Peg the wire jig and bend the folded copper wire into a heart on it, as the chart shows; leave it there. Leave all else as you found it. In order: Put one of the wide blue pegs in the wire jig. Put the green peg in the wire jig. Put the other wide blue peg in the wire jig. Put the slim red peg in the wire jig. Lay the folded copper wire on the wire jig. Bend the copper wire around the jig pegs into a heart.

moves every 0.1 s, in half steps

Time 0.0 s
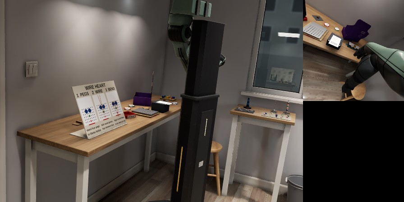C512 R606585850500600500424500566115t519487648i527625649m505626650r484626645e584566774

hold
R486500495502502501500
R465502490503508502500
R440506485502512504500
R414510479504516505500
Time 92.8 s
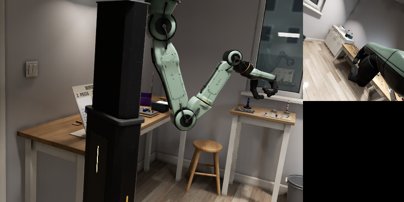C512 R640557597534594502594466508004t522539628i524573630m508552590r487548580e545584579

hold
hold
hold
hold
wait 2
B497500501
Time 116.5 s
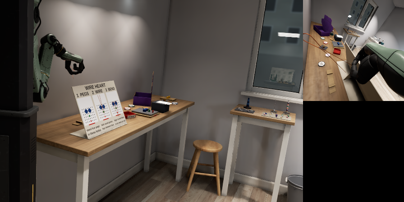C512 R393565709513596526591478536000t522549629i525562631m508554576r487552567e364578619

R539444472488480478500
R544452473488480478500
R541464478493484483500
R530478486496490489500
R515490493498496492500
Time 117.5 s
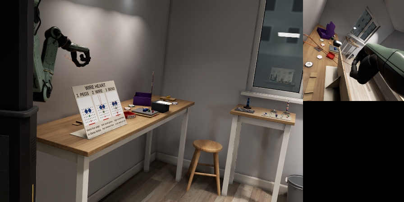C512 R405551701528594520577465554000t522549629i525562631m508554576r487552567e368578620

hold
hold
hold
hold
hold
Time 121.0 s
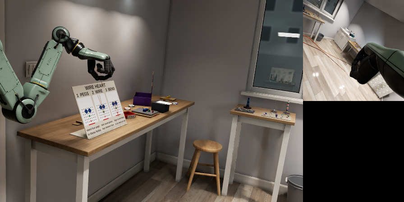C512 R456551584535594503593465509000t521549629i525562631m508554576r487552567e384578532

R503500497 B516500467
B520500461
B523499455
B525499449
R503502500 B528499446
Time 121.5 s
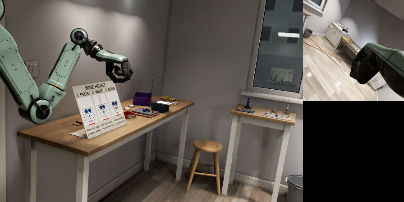C512 R479551575535594498594465494000t521549629i525562631m508554576r487552567e399578535

B530499442
B532498437
B533498434
B534498434
R501500498 B535498433
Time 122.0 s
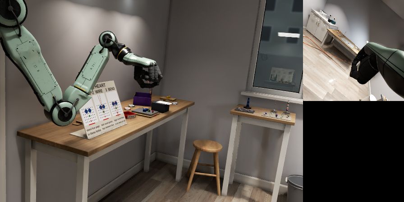C512 R510551557533594490590465473000t521549629i525562631m508554576r487552567e423578536

B535498431
B535497432
B534497433
B533498437
B532498440
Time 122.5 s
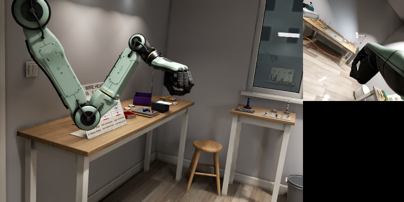C512 R538551528530594482580466451000t521549629i525562631m508554576r487552567e448578530

B531498442
B528498446
B525498452
B523499458
B520499464
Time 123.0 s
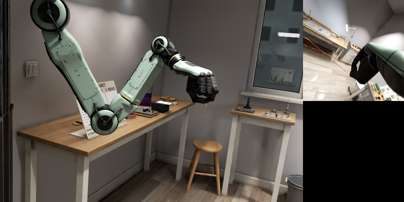C512 R553551503526594477569466437000t521549629i525562631m508554576r487552567e467578522

R498498502 B516499469
B513499475
R498498502 B510499483
B506499490
hold
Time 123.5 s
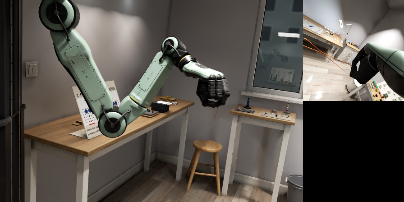C512 R559551490523594475563466430000t521549629i525562631m508554576r487552567e474578517

R498500502 B502499501
B505499503
B508499507
B511499510
B515500514
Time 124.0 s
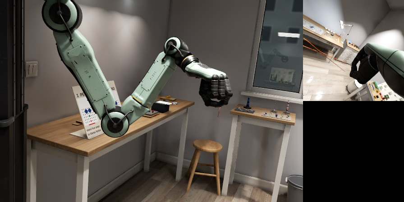C512 R562551492524594475563465431000t521549629i525562631m508554576r487552567e477578519

B519500517
B522500519
B525500521
R502500502 B528500524
B531500527
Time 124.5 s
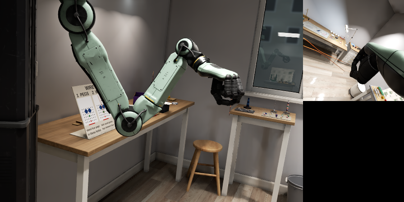C512 R576551504525594476568465435000t521549629i525562631m508554576r487552567e489578525

B534501530
B537501533
B540501534
B543502536
B546502538
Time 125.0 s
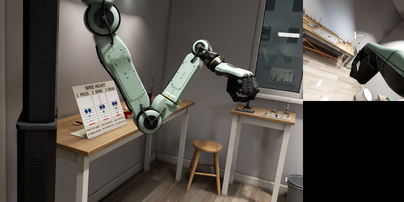C512 R596551528528594479575465443000t521549629i525562631m508554576r487552567e508578538

B548502538
B550502540
R500500502500498500500 B552503542
B554503543
B557503542
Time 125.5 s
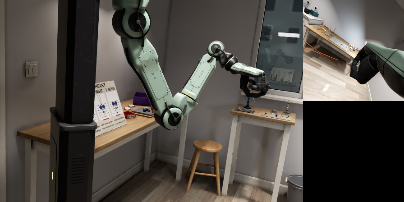C512 R619551562531594484583465456000t521549629i525562631m508554576r487552567e529578559

B559503543
B560503544
B561503545
B562503546
B564504547
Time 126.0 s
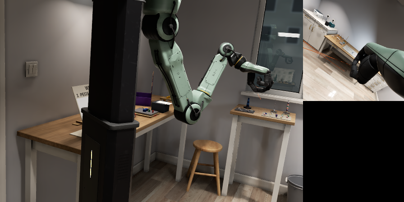C512 R639551606533594490589465471000t521549629i525562631m508554576r487552567e552578587

B565504548
B566504547
B566503547
B567503548
B567504550
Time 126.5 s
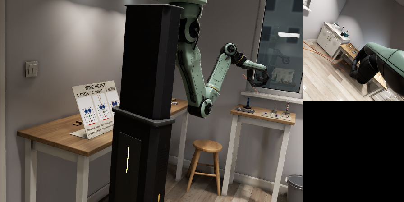C512 R651551651534594496593465487000t521549629i525562631m508554576r487552567e570578621

B567504550
B567504548
B567504548
B567504548
B566503547
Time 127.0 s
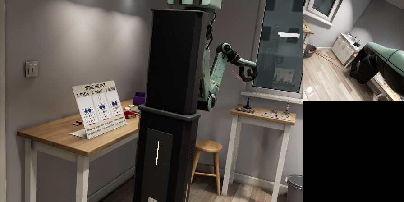C512 R654551710534594503594465508000t521549629i525562631m508554576r487552567e581578660

B565503547
B565504549
B564504548
B562503544
B561503542
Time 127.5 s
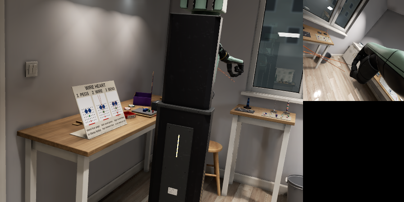C512 R648551757533594509591465523000t521549629i525562631m508554576r487552567e584578698

B559503542
B558503541
B556502539
B554502537
B552502537
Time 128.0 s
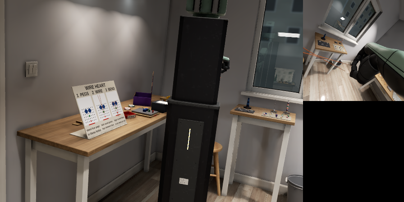C512 R633551805531594515585465540000t521549629i525562631m508554576r487552567e581578731

B550502536
B548502533
B545501531
B542501528
B540501528
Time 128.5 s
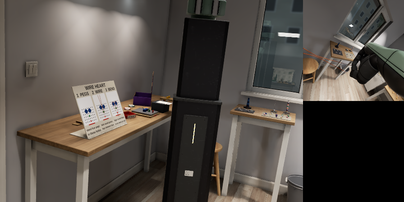C512 R617551836529594519579465550000t521549629i525562631m508554576r487552567e575578759

B538501526
B534501524
B531501522
B528501519
R504498497 B525500516
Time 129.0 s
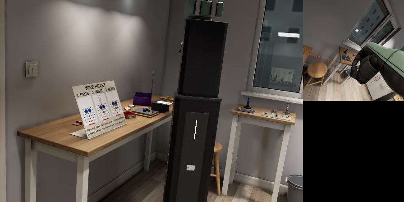C512 R601551859527594522574465558000t521549629i525562631m508554576r487552567e568578777

B522500514
R502500498 B519500513
B516500511
B512500509
B509500508
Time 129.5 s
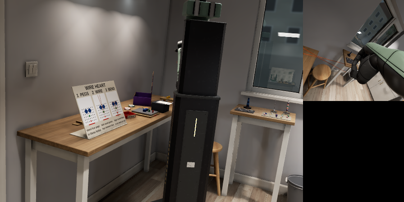C512 R593551872526594523571465562000t521549629i525562631m508554576r487552567e564578787

B506500506
hold
hold
hold
B500500500
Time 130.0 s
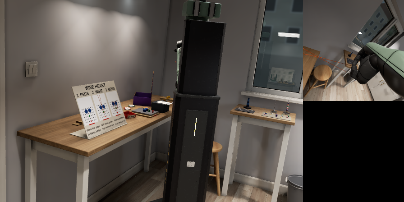C512 R591551873526594523570465562000t521549629i525562631m508554576r487552567e563578788

hold
hold
hold
hold
hold
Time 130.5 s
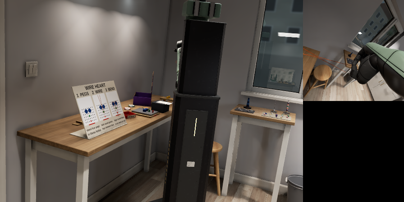C512 R592551873526594523570465562000t521549629i525562631m508554576r487552567e563578788

hold
hold
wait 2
R483510493498488500500
R467522487496476500500
R456528482496470500500
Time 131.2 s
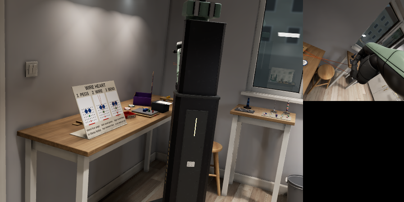C512 R588554872524594524564466569000t521549629i525562631m508554576r487552567e563580785

R450530480496468500500
R448532482496466500500
R450534482494464501500
R450532482494464501500
R450532482494466503500
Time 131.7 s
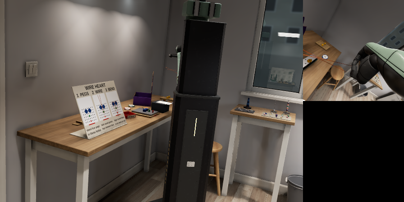C512 R572563866515595526535470589000t521549629i525562631m508554576r487552567e564585772

R450532482494466501500
R448532480496464500500
R448530482496464500500
R450532482496464498500
R450532482496464498500
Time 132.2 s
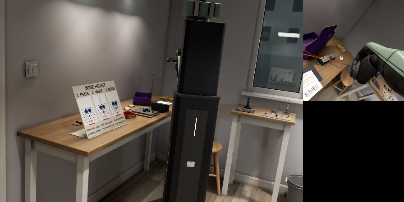C512 R558572861508596525503474597000t521549629i525562631m508554576r487552567e565588761

R450532482496464498500
R448532482496464498500
R448532482496466498500
R450532482496466498500
R450532482496464496500
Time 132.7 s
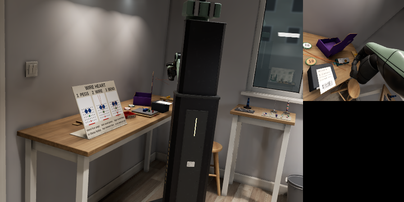C512 R543581856503597523470479593000t521549629i525562631m508554576r487552567e566590754

R450530482496464496500
R450530482496464498500
R448532482498464498500
R448530482498466496500
R450530482498466496500
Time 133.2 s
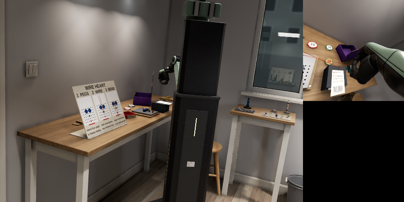C512 R530589852500598521442483580000t521549629i525562631m508554576r487552567e566590751

R450530482498464496500
R450532482498464496500
R448532482500464496500
R448532482500464496500
R450530482500466496500
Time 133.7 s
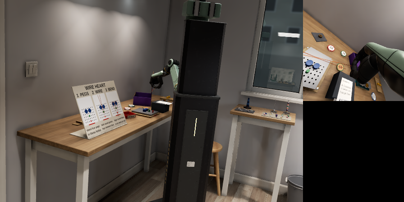C512 R514599846498598520416487553000t521549629i525562631m508554575r487552567e565590752

R450530482500466496500
R450532482500464496500
R448532482500464496500
R448532482502464496500
R450532480502464496500
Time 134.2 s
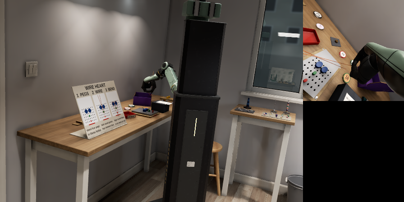C512 R500608841496598520403492521000t521549629i525562631m508554575r487552567e562589755

R450532480502464498500
R450532482502466498500
R450534482502466496500
R450534482502464498500
R450534482504464498500
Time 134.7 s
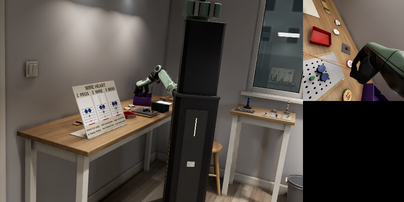C512 R486617836493598520401495487000t521549629i525562631m508554575r487552567e558588760

R450536482504464498500
R450536482504464498500
R452536482504466498500
R454532482504468498500
R463528485502472500500
